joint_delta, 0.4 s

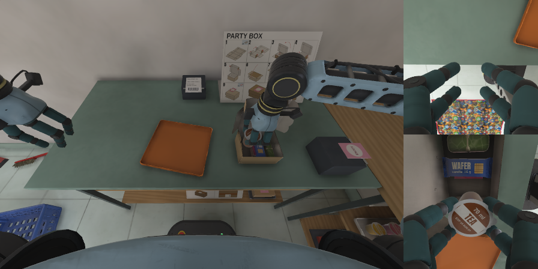R joints 108 54 -102 125 97 -84 -109, 396 -164 126, 7 1 -100, -100 1 -7, 30, tips 19 -23 130, 19 23 131, -19 23 130, -19 -23 130. L joints 135 92 -109 126 -76 112 -54, 331 367 212, 0 0 -100, 0 -100 0, 26, tips 19 21 131, 19 -21 131, -19 -21 131, -19 21 131. Torso joints 622. Base. Head 0 54. Camera 125 0 512, 58 0 -81, 0 -100 0

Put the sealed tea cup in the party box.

R497508497490493497481485t500510497i500481494m500483494r500518493 L500500500501500500501501t500500500i500500500r500500500 B500500500 E501500
